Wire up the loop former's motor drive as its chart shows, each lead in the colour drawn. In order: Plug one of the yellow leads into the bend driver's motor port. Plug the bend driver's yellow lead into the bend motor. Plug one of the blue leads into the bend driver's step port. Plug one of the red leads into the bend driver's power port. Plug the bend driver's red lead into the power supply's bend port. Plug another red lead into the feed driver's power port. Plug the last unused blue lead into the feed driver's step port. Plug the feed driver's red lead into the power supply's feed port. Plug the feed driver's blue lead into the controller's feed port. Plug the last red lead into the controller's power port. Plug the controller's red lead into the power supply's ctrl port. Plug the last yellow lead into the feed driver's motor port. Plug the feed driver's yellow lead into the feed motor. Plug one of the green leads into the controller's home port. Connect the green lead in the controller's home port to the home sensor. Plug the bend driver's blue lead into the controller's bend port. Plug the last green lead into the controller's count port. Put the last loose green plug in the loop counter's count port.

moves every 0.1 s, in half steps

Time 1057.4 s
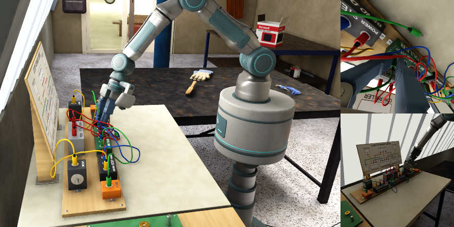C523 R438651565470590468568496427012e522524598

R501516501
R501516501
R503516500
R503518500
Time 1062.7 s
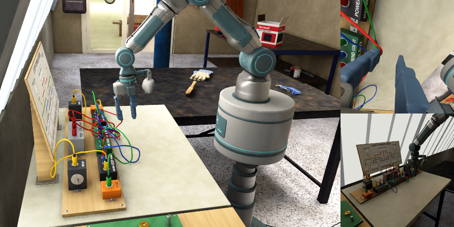C523 R469647577514599496593489536041e528518596

hold
R493492497
R479484494
R473480492
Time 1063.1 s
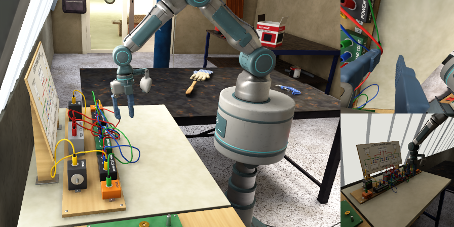C523 R465645576514599496592488536041e527519596

R475480493
R481474495
R486466497
R490462498
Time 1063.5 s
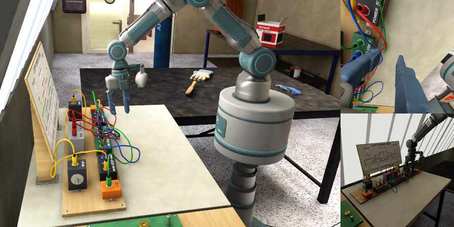C523 R461640575514599496592488536041e527520596

R492464499
R496478500
hold
R500498500
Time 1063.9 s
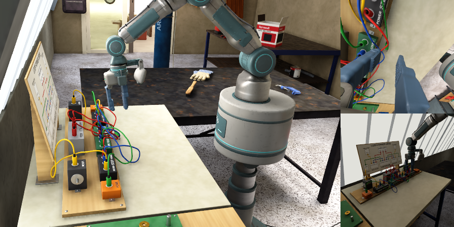C523 R460636575514599496592488536041e527519596

hold
R507498503
R529508507
R551522513
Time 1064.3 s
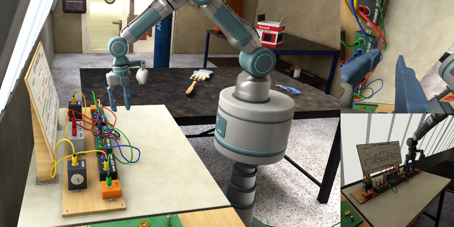C523 R464638576514599496592488536041e528517596

R553544512
R541560509
R525570503
R511570500
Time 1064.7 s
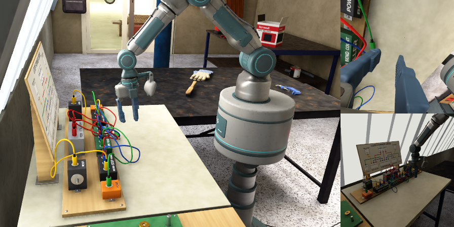C523 R471652577514599496592488536041e527519596

R497562497
R482548495
R473530492
R468514490
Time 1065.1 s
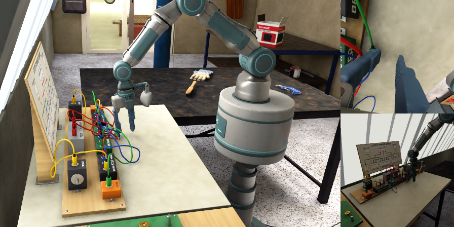C523 R466661575515599496592488536041e521527594

R469504490
R472500494
R481498495
R490496498
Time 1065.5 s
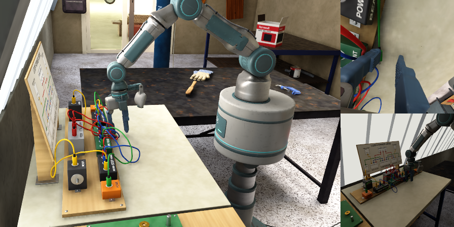C523 R461662574515599496592488536041e518532593

R496496499
hold
hold
hold
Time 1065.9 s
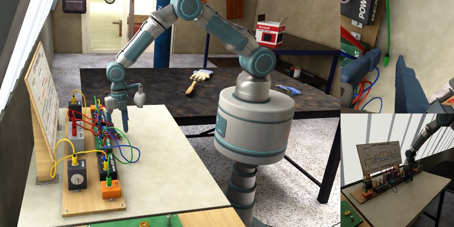C523 R461662574514599496592488536041e518532593

hold
hold
hold
R501508496498496499497
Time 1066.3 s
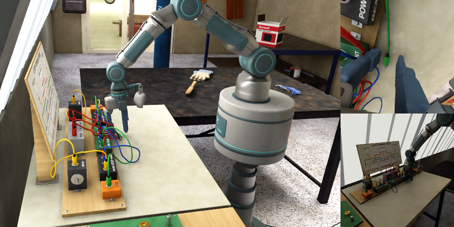C523 R461662574514599496592488537041e518532593

R502518490498492499500
R501520492500494500500
R502516496502498501489
R504508502502500496500
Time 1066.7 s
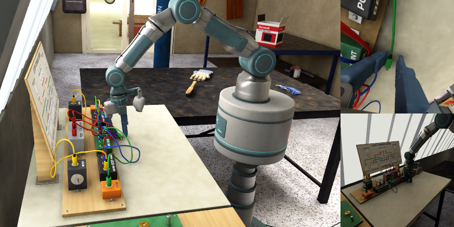C523 R461666572515599496591488540026e516535591

R506502502504500491493
R504500502505500487500
R502498501506500485500
R502500501505500487500
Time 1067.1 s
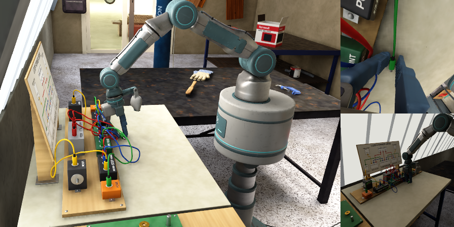C523 R461667572525597500589477539019e514540590

R504500502505500489500
R504500502503500493500
R504500502502500496497
hold
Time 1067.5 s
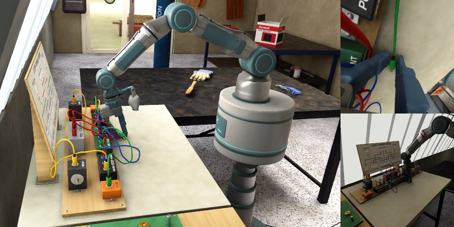C523 R461666572529596503588472538016e513543589

R504500502500500500481
hold
hold
hold
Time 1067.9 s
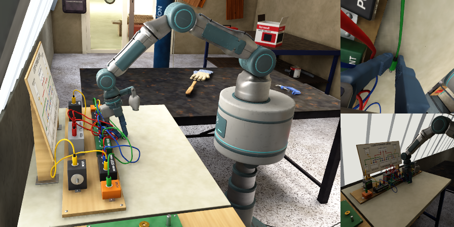C523 R461667572529596503588473538012e513543589

hold
hold
R507496505
R513490510
R523480518502498501500
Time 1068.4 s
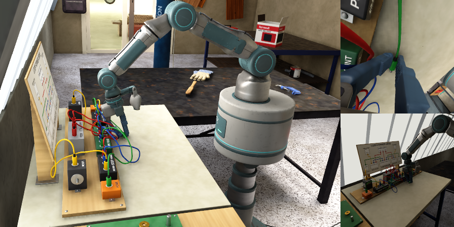C523 R463666573529596503588473538012e513541590

R530472527506494500500
R531468535518490503500
R526468540531484505500
R516468542542476508500
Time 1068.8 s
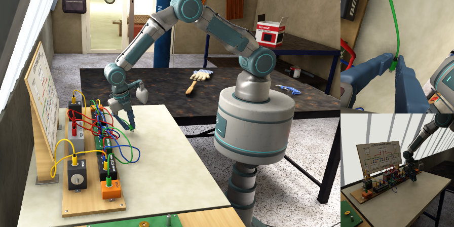C523 R468659581525595520585469542012e518533589

R502468546552472512500
R491464552556470518500
R481460559559470523500
R471456566557468527500
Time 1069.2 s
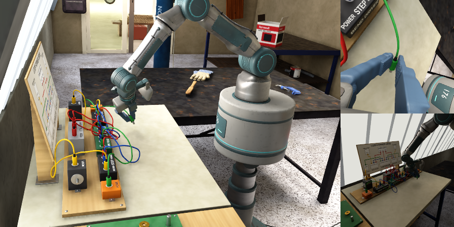C523 R466652593504580560581463546012e523531581

R463454568556468529500
R458454571551466531500
R454454572547466533500
R451452572540464533500
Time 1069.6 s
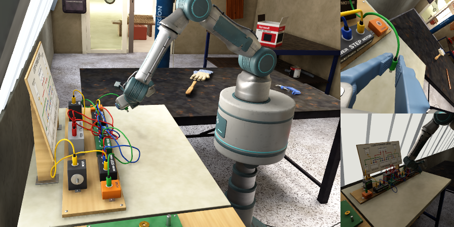C523 R456642608471552581577463551012e524531578

R449454568533464534500
R447458564525464533500
R448464561519462532500
R450470555510460531500
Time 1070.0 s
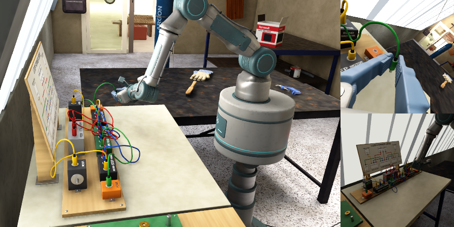C523 R445634622440528575569471566012e522530584

R452474549503460530500
R454480538496460528500
R457488529490460527500
R461500517487462522500
